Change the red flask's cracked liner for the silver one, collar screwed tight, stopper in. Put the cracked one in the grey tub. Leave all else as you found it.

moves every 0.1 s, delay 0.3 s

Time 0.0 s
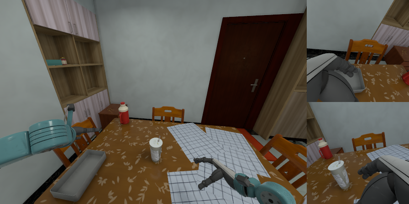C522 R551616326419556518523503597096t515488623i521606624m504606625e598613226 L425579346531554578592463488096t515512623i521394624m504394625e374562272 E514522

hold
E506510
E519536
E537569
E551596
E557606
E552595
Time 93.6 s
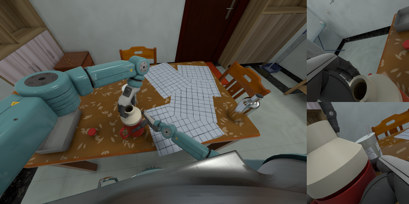C552 R471640321406533488487500599096t515490623i521609621m504609625e572612255 L470609321500600500533500594046t513483624i522422625m504422625e437550292 E487552

L500499500500481500500t500501500i500499500m500499500
L500500500500501500500t500501500i500498500m500498500
L501500500500521500500t501501500i500498500m500498500
L501500500500536500500t500502500i500498500m500498500e522490503
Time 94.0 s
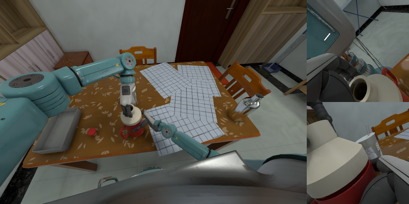C552 R471640321406533488487500599096t515490623i521609621m504609625e572612255 L470608321500600500486500599050t513486624i522420625m504421625e430549292 E487552

L500500500500545500500t501505500i500496500m500496500
L499500500500547500500t501504500i499497500
L500500499500547500500t501501500i499499500m500499500
L500500500500548500500t501499500i499502500m500501500e502494500
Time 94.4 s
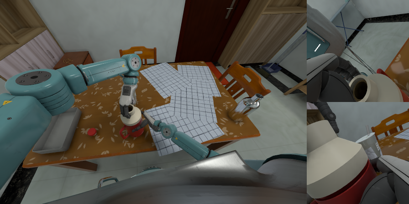C552 R471640320406533488487500599096t515490623i521609621m504609625e572612255 L470609321500600500530500595055t513488624i522417625m504418625e437546293 E487552

L500500500500543500500t501495500i500505500m500505500
L500500500500534500500t501495500i500505500m500505500e494499500
L500500500500522500500i500505500m500505500
L500500500500510500500t500501500i500501500m500501500
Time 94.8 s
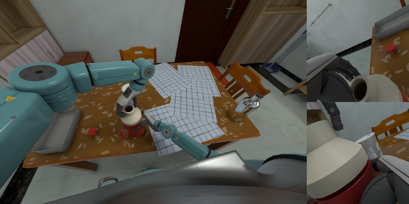C552 R471641321406533488487500599096t515490623i521609621m504609625e572612255 L470609321500600499583500556056t514489624i521418625m504418625e438544293 E487552

Lt500481497i499512498m500506498
Lt502462490i499524495m501512497
Lt504449480i499533490m501517494
L500500499500499500500t504456485i499528493m501515496
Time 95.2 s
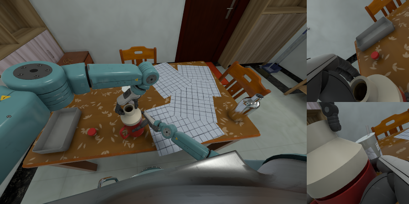C552 R471640320406533488487500599096t515490623i521609621m504609625e572612255 L470608321500600500593500538050t516486625i521421625m504421625e437543293 E487552

L500500499500492500500t503460487i499527493m500516496
L500500499500483500500t502466490i499523495m500513497
L500500500500470500500t501474494i499518497m500511498
L500500500500459500500t501481496i499513498m501508498
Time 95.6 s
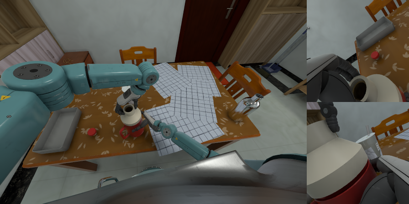C552 R471640320406533488487500599096t515490623i522609621m505609625e572612255 L470608321500600500591500542046t515483624i522422625m504421625e437543293 E487552

L500500500500454500500t501487498i499510499m501507499
L500500499500453500500t501490498i499507499m500505499
L500500499500452500500t501491499i499506499
L500500500500453500500t501492499i499505499m500504499e481501498
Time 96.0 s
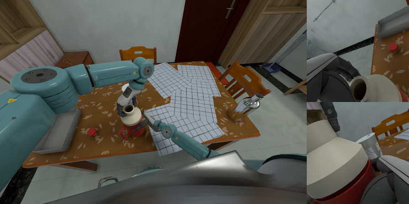C552 R471640321406533488487500599096t515490623i522609621m505609625e572612255 L470608321500600500557500582048t514485624i522422625m504421625e438547293 E487552

L500500500500461500500t500497500i500502500m500501500
L500500501500472500500t500499500i500499500m500499500
L501500500500492499500t500501500i500499500m500499500
L501500500500511499500t500502500i500498500m500498500
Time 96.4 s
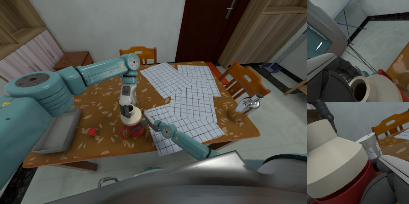C552 R471640321406533488487500599096t515490623i521609621m504609625e572612255 L470608321500600500496500600049t514486624i522421625m504421625e431549292 E487552

L501500500500529500500t500503500i500498500m500498500e520492503
L500500500501541501500t500504500i500497500m500497500
L500499500501547500500t500503500m500499500
L500500500500548500500i499500500
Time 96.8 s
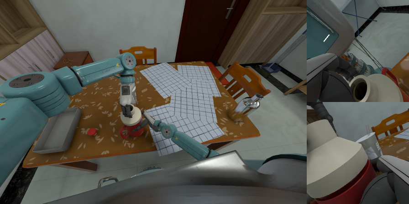C552 R471640320406533488487500599096t515490623i521609621m504609625e572612255 L470609321501600500505500600054t514488624i522419625m504419625e433548292 E487552

L500500500500548501500t501500500
L500500500500546501500t501496500i499503500m500503500e501495501
L500500500500538500500t501494500i500505500m500505500
L500500500500527500500i500505500m500505500e495501500
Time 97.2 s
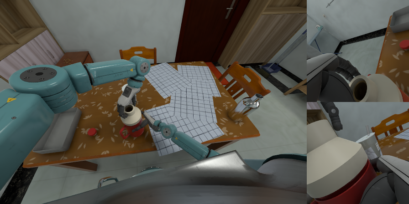C552 R471641321406533488487500599096t515490623i521609621m504609625e572612255 L470609321500600500568500574058t514490624i521418625m504418625e439544293 E487552

L500499500500508500500t501500500i500505500m500504500
L500500500500489500500t500481498i500511499m500505499
L500500500500473500500t502462490i499523495m500511497
L500500500500464500500t504450482i499531491m501516495
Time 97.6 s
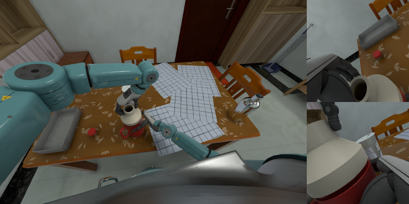C552 R471640321406533488487500599096t515490623i521609621m504609625e572612255 L470608321500600500591500542051t516487624i521421625m504422625e438544293 E487552

L500500499500460500500t505457485i499528492m501515495
L500500499500459500500t506454482i498532490m501519494
L500500499500464500500t507451480i498534489m500521494
L500500500500472500500t507450479i498535489
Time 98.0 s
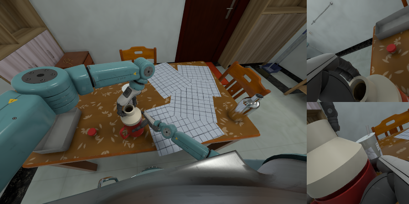C552 R471640320406533488487500599096t515490623i522609621m505609625e572612255 L470608322500600500562500579046t514483624i522423625m504421625e438547293 E487552

L501498500500484499500
L501497500t506450478
Rt501534501i499463505 L500497499
hold
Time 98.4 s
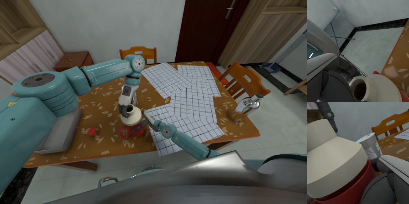C552 R471640321406533488487500599096t515490623i522609621m505609625e572612255 L470608321500600500525500597046t515484625i523423625m504422625e436549292 E487552

hold
hold
L500489500500504500500
L500477500500508500500e500483502
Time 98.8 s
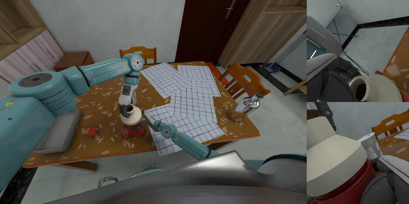C552 R471640321406533488487500599096t515490623i521609621m504609625e572612255 L470607321501600500524500597046t515483624i523423625m504422626e435549292 E487552

L500465500500512500500e502469503
L499459500500514500500e504457502
L496459501500516500500e504454499
L490465502500517500500e501460497
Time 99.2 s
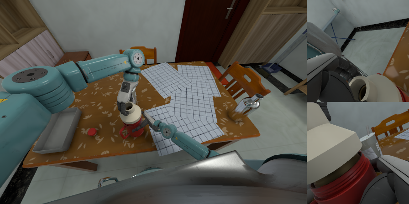C552 R471640321406533488487500599096t515490623i521609621m504609625e572612255 L470599321501600500534500594046t515483624i523423625m504422626e435542293 E487552

L478479503500518500500t507450478i497535488e491470496
L465493505500519501500e483477494
L456505506499519501500e479481493
L452511507499519500500e474485491
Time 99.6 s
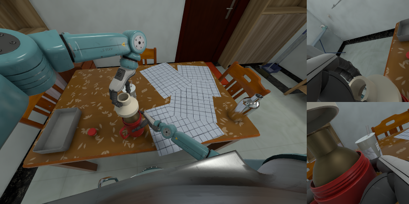C552 R471641321406533488487500599096t516490623i521609621m504609625e572612255 L465585322501600500556499583046t515483624i523423625m504422626e434525292 E487552

L452517508500520500500e470496492
L454522510500520500500e471504493
L457528512500519500500e475512496
L461533514500519500500e479518497
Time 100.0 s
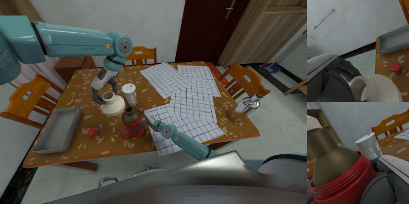C552 R471640321406533488487500599096t516490623i521609621m504609625e572612255 L446589325500600499577500563046t515483624i523423625m504422626e424520289 E487552

L466539516500519500500e484521498
L470543518501519501500e491522500
L474546520501518501500
L478548521501518500500
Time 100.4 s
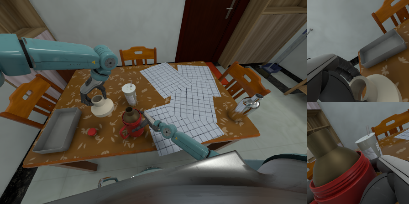C552 R471640321406533488487500599096t516490623i521609621m504609625e572612255 L429603331501600499592500539046t515483624i523423625m504422626e415527288 E487552

Rt499534501 L482550522501517500500e500537501
L485551522501516500500e503543500
L486551521501515500500e504549497
L487549520501515500500e508549495
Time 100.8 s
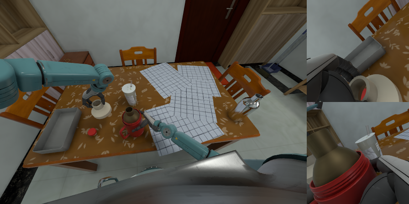C552 R471640321406533488487500599096t516490623i521609621m504609625e572612255 L419623339500600499599500514046t515483624i523423625m504422626e414539288 E487552

L490544516501511500500e513541495
L494537511501508500500
L498528506
L499521502t506460487i497527492m501516495
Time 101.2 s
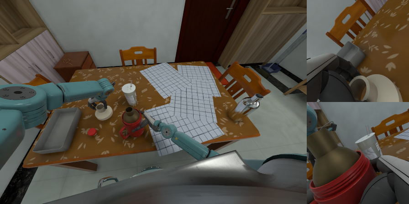C552 R471641321406533488487500599096t516490623i521609621m504609625e572612255 L413643347500600498600500493046t515483624i523423625m504422626e418558287 E487552

L501513501t502486498i498509499m500506499
Lt499500500i501500500m500499500
L501501500t499501500i501499500m500498500
Lt499501500i501498500m500498500
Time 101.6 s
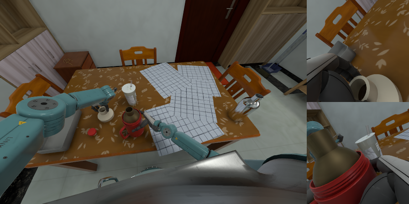C552 R471640321406533488487500599096t516490623i521609621m504609625e572612255 L412653349500600499599500490047t517484625i522422625m504422625e424566286 E487552

Lt499501500i500498500m500498500
Lt499505499i500495500m500495500
Lt499510499i499490500m500490500
Lt500507500i499493500m500493500
Lt500496501i498503500m500503500
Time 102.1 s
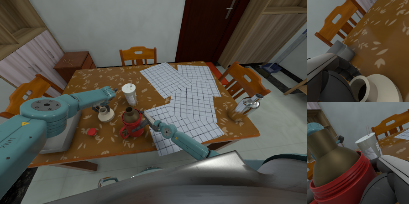C552 R471640321406533488487500599096t516490623i521609621m504609625e572612255 L413653349500600499600500490053t516487625i523420625m504419626e424566286 E487552

L500492500t500494501i499504500m500505500
L500481500i499504500m500505500
L504468497501501499500t500501500i500499500m500501500
Rt498534501i500463505 L510459492503502499500t500493499i500506499m500503499
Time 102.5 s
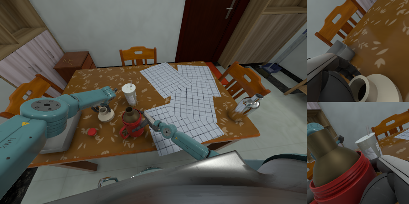C552 R471640321406533488487500599096t516490623i521609621m504609625e572612255 L413653349500600499600500490062t515492625i522415626m504414626e423565286 E487552

L518456485505504498500t500501500i500501500m500502500
L527459479506507498500t500497500i500503500m500503500
L532462474507508497500t500501500m500501500
L535465473508508497500i500501500
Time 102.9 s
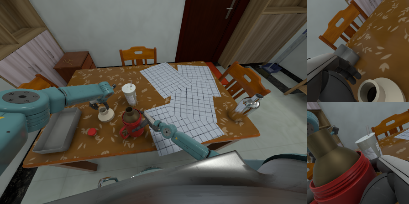C552 R471640321406533488487500599096t515490623i521609621m504609625e572612255 L416638347500600503599500488053t515487625i521419625m504418625e410552285 E487552

L536466473508508497500
L537468472508508497500
L537469472508508497500
L538470472508508497500
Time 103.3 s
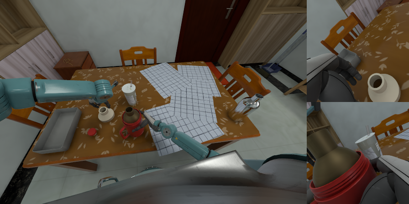C552 R471640321406533488487500599096t515490623i521609621m504609625e572612255 L429623337505599514597498476052t515487625i521420625m504420625e402540282 E487552

L539471472508509497500
L539472473508509497500
L539476474508509497500
L538480477509508497500
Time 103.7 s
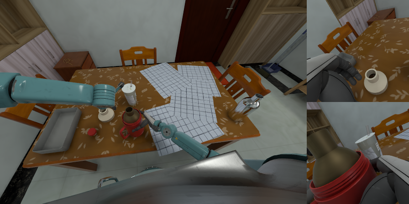C552 R471640321406533488487500599096t515490623i521609621m504609625e572612255 L445609325511596525594498465052t515487625i521420625m504420625e402534282 E487552

L531489485508507497500
L522498494505506498500
L511503499503504499500
L503502500
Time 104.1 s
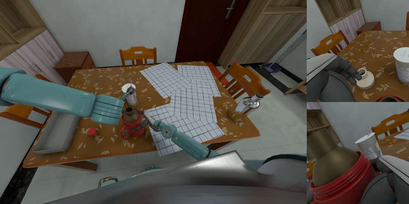C552 R471640321406533488487500599096t515490623i521609621m504609625e572612255 L462599315519591536588500453052t515487625i521420625m504420625e409532286 E487552

hold
L500500500
hold
L501503502
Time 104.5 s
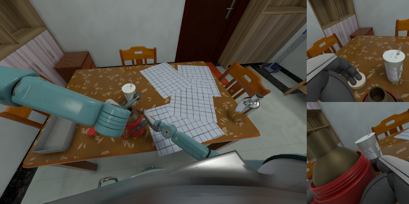C552 R471640321406533488487500599096t515490623i521609621m504609625e572612255 L466600314522590538586501449052t515487625i521420625m504420625e411533287 E487552

L503509505
L505515509
L507520512
L508521512t500496500i500504500m500504500
L507518510t500495500i500505500m500505500
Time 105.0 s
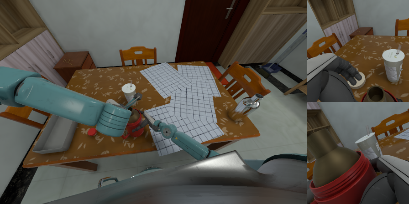C552 R471640321406533488487500599096t515490623i521609621m504609625e572612255 L467602316522590538586501449052t515487625i521420625m504420625e413535288 E487552

L505513507t500495500i500505500m500505500
L502506504t500496500i500505500m500505500
Lt500496500i500505500m500505500
L500500500t500496500i500505500m500505500
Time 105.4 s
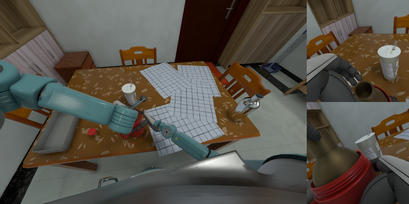C552 R471640321406533488487500599096t515490623i521609621m504609625e572612255 L470610320522590538586501449045t515484625i521423625m504424625e416540289 E487552

Lt500496500i500505500m500505500
Lt500500499i500505500m501500500
Lt500496499i500502499m500501499
Lt501487497i500506498m500504498
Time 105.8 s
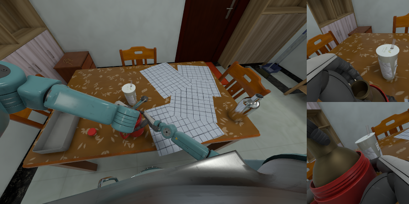C552 R471640321406533488487500599096t515490623i521609621m504609625e572612255 L470611321522590538586501449036t515480625i521429626m504428625e417540289 E487552

L500492500t502478495i499511497m500507498
L500481500t502475494i499514496m500508498
L500465500t502477494i499515496
L500453500m501509497
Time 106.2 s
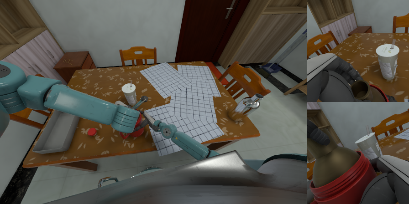C552 R471640321406533488487500599096t515490623i521609621m504609625e572612255 L470611321522590538586500449034t515479624i521431625m504429625e416539289 E487552

L500446500
L500443500e495463491
L500442500e498454488
L500443499e498453485
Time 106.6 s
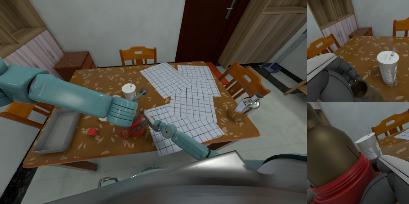C552 R471640321406533488487500599096t515490623i521609621m504609625e572612255 L470595321522590538586500449032t515477624i521431625m504429625e414529287 E487552

L498445499500499500500e495460483
L494447500500498500500e495460479
L480459500500495500500e488469477
L465474499500491500500e476483477
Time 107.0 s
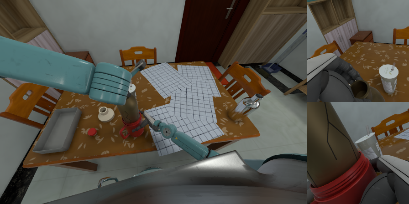C552 R471640321406533488487500599096t515490623i521609621m504609625e572613255 L470572321522590538586501449032t515478624i521431625m504429625e412511282 E487552

L453491498500488500500e470498480
L448502499500486500500e468505481
L447508499500486500500e469509481
L447511499500486500500
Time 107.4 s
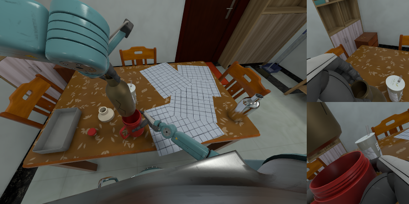C552 R471640321406533488487500599096t515490623i522609621m504609625e572612255 L459557321519590540591500458032t515478624i521431625m504429625e403502272 E487552

L446513498500486500500
L446514498500486501500
L446514498500486501500
L447514499500486500500
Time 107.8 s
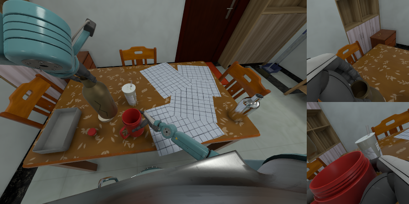C552 R471640321406533488487500599096t515490623i522609621m504609625e572612255 L437561321511590543597500477032t515478624i521431625m504429625e390508264 E487552

L447514499500486500500e481513479
L447514499500486501500e483512480
L447514498500486501500e485513481
L447515498500486500500e486513481
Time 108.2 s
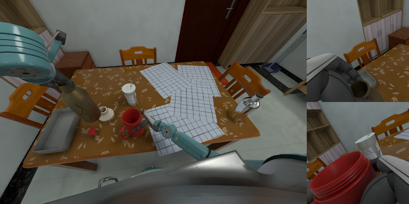C552 R471640321406533488487500599096t515490623i522609621m504609625e572613255 L413567320502590544600500497032t515478624i521431625m504429625e380514255 E487552

L447515499500486500500
L448515499500486500500
Rt500534501i499463505 L448515499500486501500
L447516498500486501500
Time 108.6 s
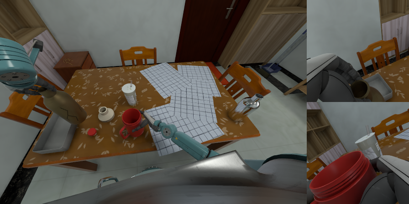C552 R471640321406533488487500599096t515490623i522609621m504609625e572612255 L390574320493590543598500517032t515478624i521431625m504429625e375520247 E487552

L448516498501486500500
L448517499501487500500
L451519500500488501500
L455520500500488501500
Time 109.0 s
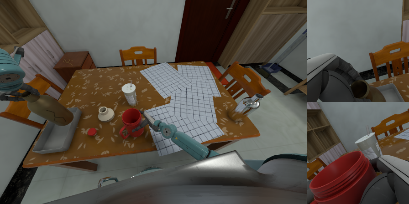C552 R471640321406533488487500599096t515490623i521609621m504609625e572613255 L368581319484590540593500537032t515478624i521431625m504429625e372525243 E487552

L471520500500492501500
L488519499
L499512500501499500500
hold
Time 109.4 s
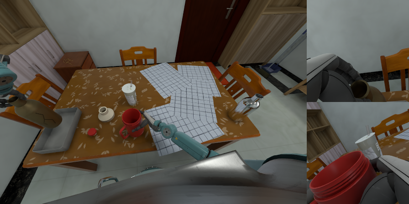C552 R471640321406533488487500599096t516490623i521609621m504609625e572612255 L347589319477590537585500553032t515478624i521431625m504429625e372530245 E487552

L501500501
hold
hold
L501507500
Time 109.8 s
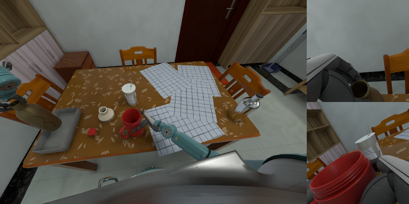C552 R471640321406533488487500599096t516490623i521609621m504609625e572613255 L346594319476590537584500554032t515478624i521431625m504429625e372531246 E487552

L501515499
L500522499
L500525500
L500527500
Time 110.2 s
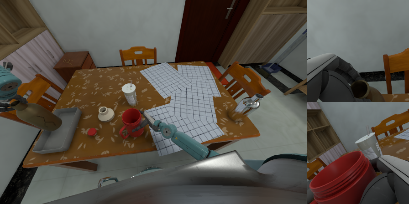C552 R471640321406533488487500599096t516490623i521609621m504609625e572613255 L346596319476590537584500554032t515478624i521431625m504429625e372532247 E487552

L501526500t503477494m500508498
L501522500
L500517500
L500509499
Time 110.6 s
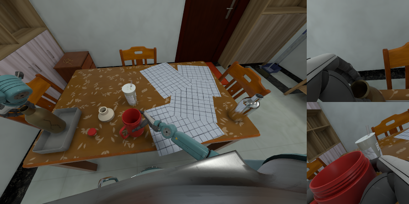C552 R471640321406533488487500599096t516490623i521609621m504609625e572613255 L346607319476590537584500554032t515478624i521431625m504429625e373537249 E487552

hold
hold
hold
hold
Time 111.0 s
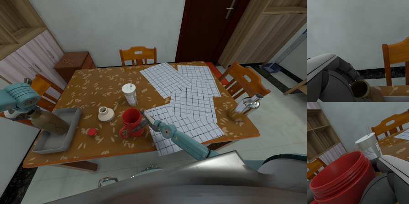C552 R471640321406533488487500599096t516490623i521609621m504609625e572613255 L346613319476590537584500554032t516478624i521431625m504430625e373539250 E487552

R501500500t499517503i500482505m500485502 L500502500t501488498i500507499m500504499
Rt499500500i500500501m500500501 L499501500t499500500i500501500m500501500
Rt500499500i500501500m500501500 Lt500501500i500499500m500499500
Rt500499500i500500499m500501499 L500499500t500501500i500498500m500498500
Rt501500500i500499499m500502498 L500491500t500501500i500498500m500497500
